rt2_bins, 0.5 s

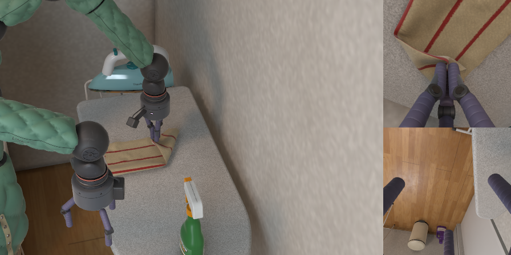R 494 32 1106, 0 0 -100, 0 100 0, 102. L 350 508 934, 1 0 -100, -95 -30 -1, 4. Camera 1072 -661 2155, -35 67 -65, 88 48 3

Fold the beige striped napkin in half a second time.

0 128 128 128 128 128 128 0 98 110 128 127 129 198 255
